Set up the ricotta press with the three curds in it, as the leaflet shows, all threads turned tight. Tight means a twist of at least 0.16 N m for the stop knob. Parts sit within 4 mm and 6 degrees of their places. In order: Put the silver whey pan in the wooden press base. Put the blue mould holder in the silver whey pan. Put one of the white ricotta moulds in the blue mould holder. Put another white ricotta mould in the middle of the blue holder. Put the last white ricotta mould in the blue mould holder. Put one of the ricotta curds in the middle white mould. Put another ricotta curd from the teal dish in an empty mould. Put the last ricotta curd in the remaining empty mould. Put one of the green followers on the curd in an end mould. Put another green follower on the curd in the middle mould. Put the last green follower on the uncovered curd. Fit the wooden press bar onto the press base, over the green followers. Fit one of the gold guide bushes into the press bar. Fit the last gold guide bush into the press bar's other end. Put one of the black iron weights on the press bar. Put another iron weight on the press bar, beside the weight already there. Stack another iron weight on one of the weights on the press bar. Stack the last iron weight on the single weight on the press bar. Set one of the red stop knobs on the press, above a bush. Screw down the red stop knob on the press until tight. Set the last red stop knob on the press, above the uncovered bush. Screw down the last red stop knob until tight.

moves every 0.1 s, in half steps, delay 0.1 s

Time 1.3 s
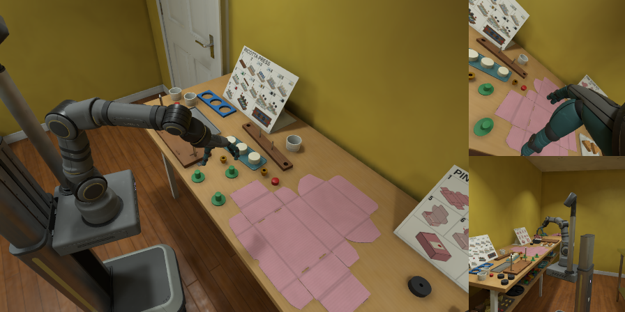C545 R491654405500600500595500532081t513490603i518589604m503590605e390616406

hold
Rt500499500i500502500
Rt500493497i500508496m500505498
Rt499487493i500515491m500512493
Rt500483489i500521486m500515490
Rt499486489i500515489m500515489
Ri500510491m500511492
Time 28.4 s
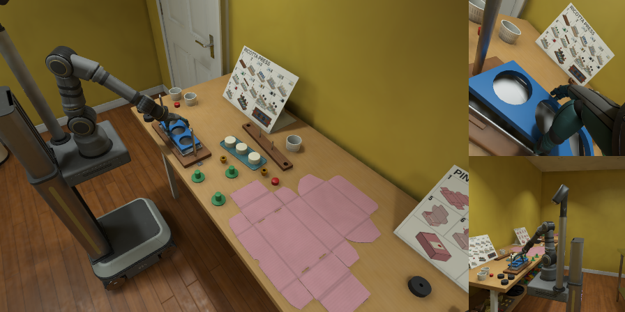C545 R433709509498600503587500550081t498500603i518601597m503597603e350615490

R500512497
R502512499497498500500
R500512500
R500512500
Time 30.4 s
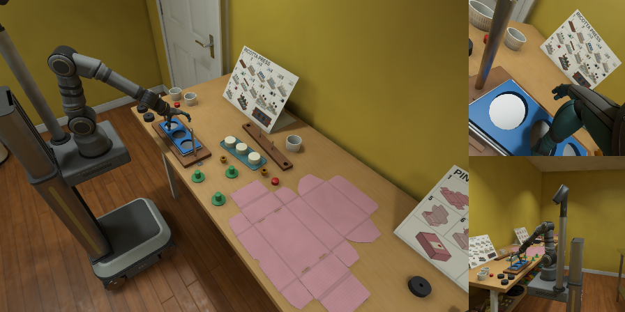C545 R434707519497600501584501555081t501492602i518607593m503603599e351615491

R504454638502480499500t507489495i501500500m500499500
R501458643500480497500t505495497i500497502
R497464644500478497500t504498499i500496503m501498501
R492470644499478498500i500496504
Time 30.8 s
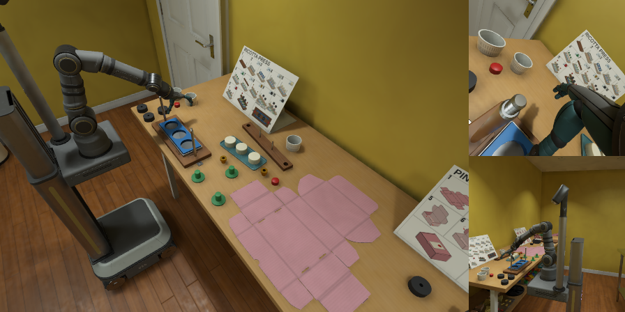C545 R435700541498600501577501563081t511478596i518608592m503603597e353616494

R489476644502476499500i500495504
R483484646502476499500i500495503
R478490645502476499500i500497502
R471500643502478499500
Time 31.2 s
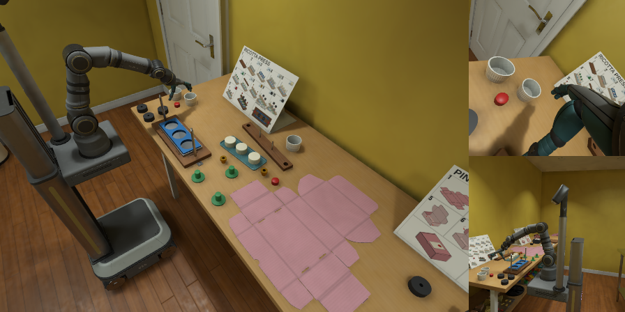C545 R433696564499600500568501573081t513478596i518602596m504602598e358618501

R466510640502478499500
R456526634502480499500
R451536623500482497500
R449544602500486497500e505528562
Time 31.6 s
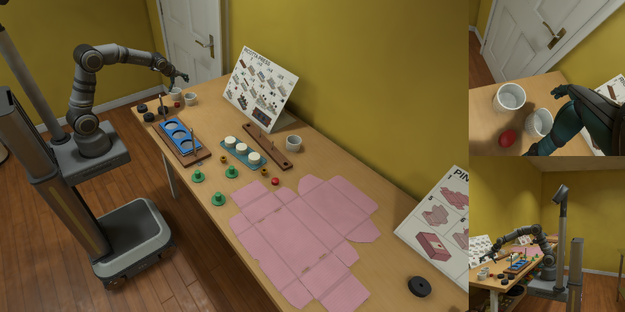C545 R427698587499600500559501581081t513478596i518602597m504602598e363622510

R454546578502490499500
R466544548
R479538526500496500500
R492526509500498500500
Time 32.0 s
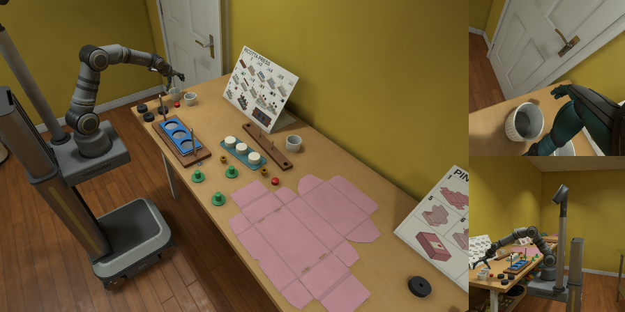C545 R420705600500600500554500584081t513478596i518602597m504602598e364626519

hold
hold
hold
hold
hold
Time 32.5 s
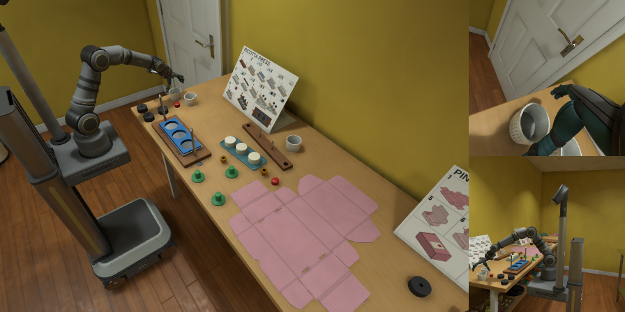C545 R419708600500600500554500584081t513478596i518602597m504602598e365627521

hold
hold
R500500497
hold
hold
R502498499
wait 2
Ri500499501
Rt500502502i501496503m500498502
Rt501506504i501492505m501494504
Rt500510506i502490506m501490506
Rt502509505i501491505m501490506
